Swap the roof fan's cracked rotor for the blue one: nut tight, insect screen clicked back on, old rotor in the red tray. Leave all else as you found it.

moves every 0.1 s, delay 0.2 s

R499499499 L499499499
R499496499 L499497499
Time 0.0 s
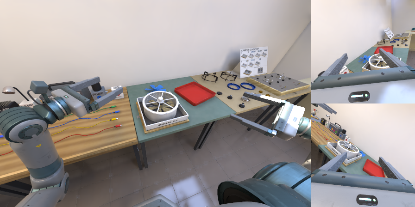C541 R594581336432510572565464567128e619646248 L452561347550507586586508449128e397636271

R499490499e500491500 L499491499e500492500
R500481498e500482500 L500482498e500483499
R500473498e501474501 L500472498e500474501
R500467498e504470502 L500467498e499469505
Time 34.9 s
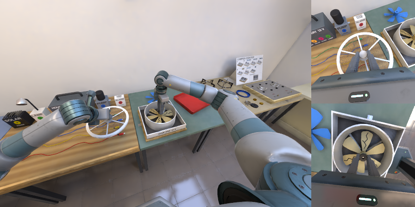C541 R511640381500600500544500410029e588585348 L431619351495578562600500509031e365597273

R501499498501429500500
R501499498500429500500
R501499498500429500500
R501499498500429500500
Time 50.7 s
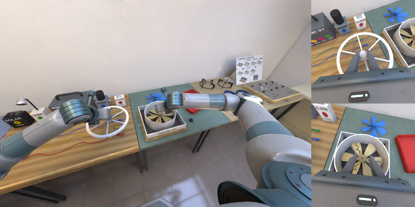C541 R511635380481580557594500533050e609585339 L431619352495578562600500509031e365597273

R499519503
R499517502
R499511501
R500505500
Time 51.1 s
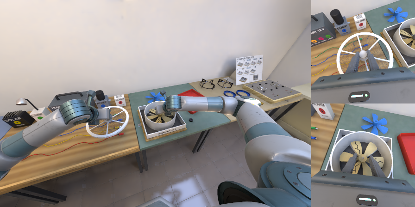C541 R511641382481580556594500533050e608589338 L431619352495578562600500509031e365597273

hold
hold
R500499499500500500460
R500499499500500500460
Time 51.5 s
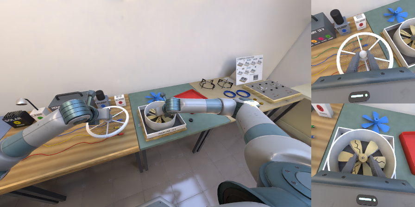C541 R511645382481580556594500533050e608590337 L431619352495578562600500509031e365597273

R500499499500500500462
hold
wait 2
R500490499
R500482499
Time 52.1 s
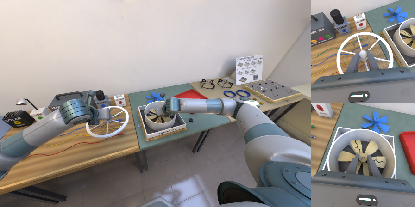C541 R511645382481580556594500533033e608590337 L431619352495578562600500509031e365597273

R500474499e499486505
R500471499e499483506
R500469499
R501466500
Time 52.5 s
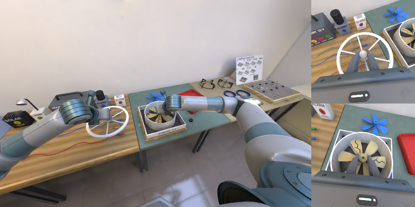C541 R511639382480580556594500533033e608588338 L431619352494578562600500509031e365597273

R507460503500501500500
R515456509500503500500
R529466520500505500500
R542480530500508500500e526484488
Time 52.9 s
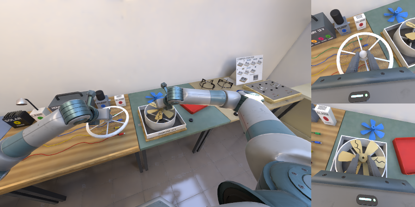C541 R512627383481580556595500532033e608582340 L431619351495578562600500509031e365597273

R551493537500510500500e529488484
R555497539501510500500
R555498539501510500500
R555498539501510500500
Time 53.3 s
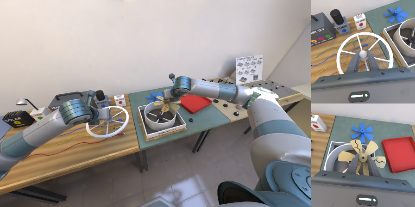C541 R526621393486581557597500524033e616576336 L431619352495578562600500509031e364597273

R555499539500511500500
R555499539500510500500
R555498539501510500500e513494490
R555498538501510499500e509494493
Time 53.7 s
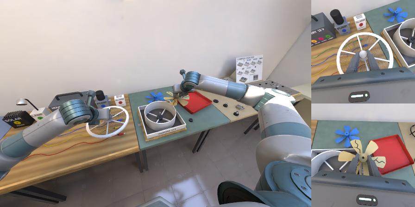C541 R545621407493581559599500512033e624574330 L431619352495578562600500509031e364597273

R555497538501511499500e507493495
R554498538500511499500
R555498538501511500500
R554499538501510500500
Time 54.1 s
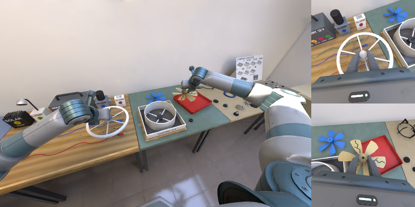C541 R563621421500581559600500500033e628572327 L431619352494578562600500509031e364597273

R552506536501510500500
R546517533501509500500
R532534523
R518546512501503499500
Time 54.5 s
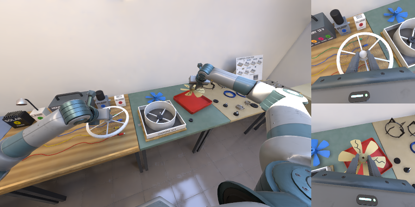C541 R582622434507581559599500488033e629571327 L431619351494578562600500509031e364597273

R507546504
R501537499
R498521498
R498509498
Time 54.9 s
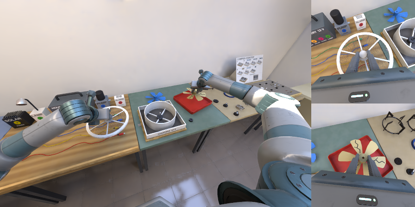C541 R589637439510580559599500484033e627576327 L430619351494578562600500509031e364597273

hold
hold
hold
hold
hold
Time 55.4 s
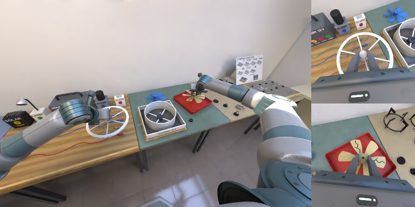C541 R589641439510580559599500484033e627579327 L430619351494578562600500509031e364597273

R499497499
hold
hold
R499497498
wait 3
R499506498
R499515498
R499524497e494508504
R499527497
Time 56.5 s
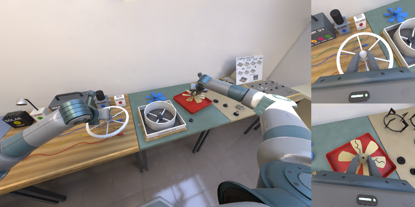C541 R589641439510580559599500484033e627579327 L430619351494578562600500509031e364597273

R499524496
R499519497
R499513498
R499510498
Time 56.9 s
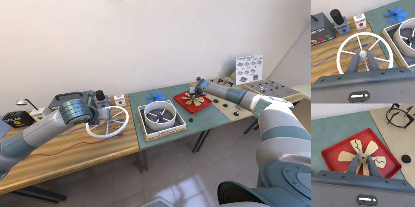C541 R588650438510580559599500484033e626582327 L430619351494578562600500509031e364597273

R499506498
hold
hold
R499500499499500500521
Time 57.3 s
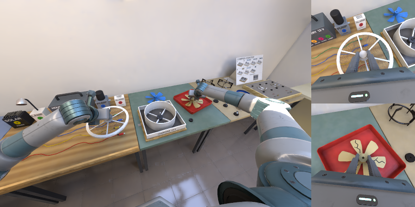C541 R588655438510580559599500484033e625583327 L431619351494578562600500509031e364597273

hold
hold
hold
R500495498
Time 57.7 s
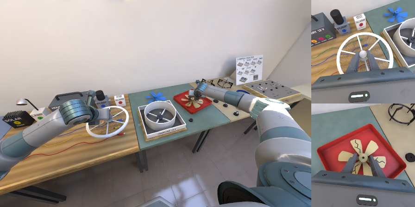C541 R588655438510581558599500484054e625584327 L430619352494578562600500509031e364597273

R500487496
R499476494
R496460492
R491450490
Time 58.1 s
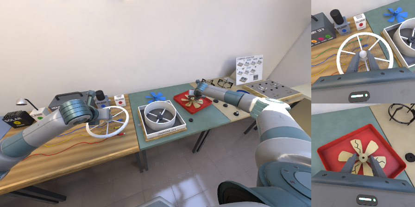C541 R588654438510581558599500484054e625583327 L431619351494578562600500509031e364597273

R476451492501497500500
R458461497501494500500
R443476503500492500500e476496521
R436488507500491500500
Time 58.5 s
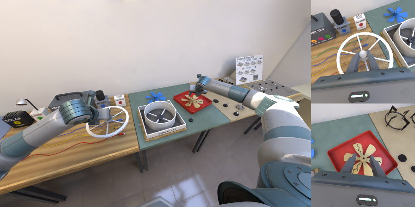C541 R585640435510580559599500484054e628578326 L430619352494578562600500509031e364597273

R434496508500490500500
R433499508501490500500
R432498508501490500500
R432498509501490500500
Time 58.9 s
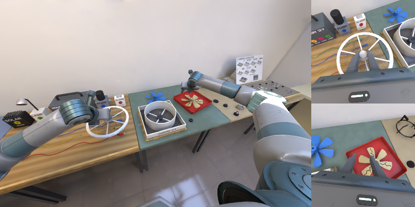C541 R565635437503580560600500495054e620578333 L431619352494578562600500509031e364597273

R432499509500490500500
R432499509500490500500e454503522
R432499508501490500500e453502521
R433498508501490500500
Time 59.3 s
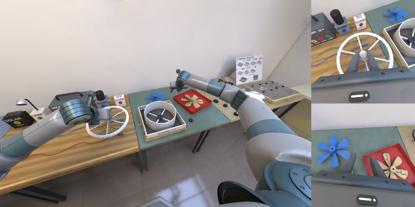C541 R542635441496580560600500506054e606581341 L431619351494578562600500509031e364597273

R434500508501490500500
R436502509501490500500
R446511509501492500500
R459519509501494500500
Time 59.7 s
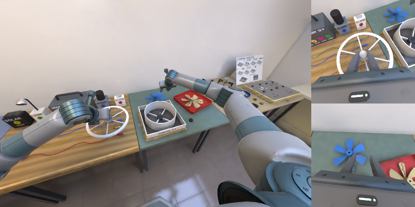C541 R520635444489580559598500518054e590581348 L431619351494578562600500509031e365597273

R476525507
R487525505
R496517503
R499508501500500501500
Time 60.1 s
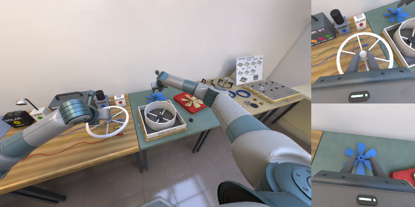C541 R504640448485580558597499526054e577584351 L431619351495578562600500509031e365597273

hold
R500499499
hold
hold
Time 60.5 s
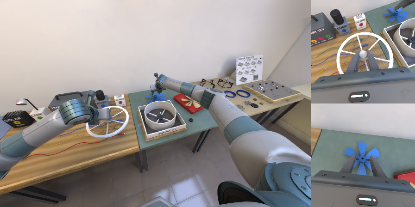C541 R503645449484580559597500526054e575586350 L431619351495578562600500509031e365597273

hold
hold
R501499498
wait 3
R500505500
R500512501
R499518502
